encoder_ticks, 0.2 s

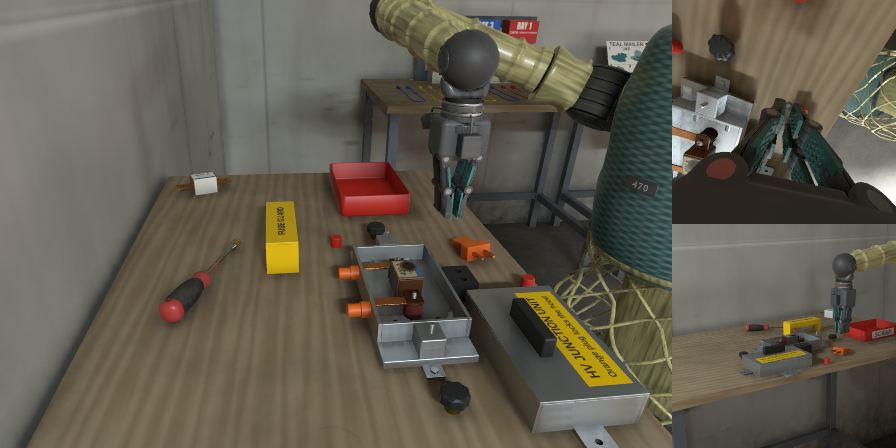R joints 115 39 76 118 -72 -82 0, 613 -64 85, 1 1 -100, -97 24 -1, 9. Torso joints 494. Base. Camera 1116 522 409, -40 -80 -44, -90 44 2
3356,2491,2913,3394,1225,1112,2046,9,494,0,0,2048

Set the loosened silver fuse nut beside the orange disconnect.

3358,2544,2894,3460,1208,1121,2095,0,494,0,0,2048
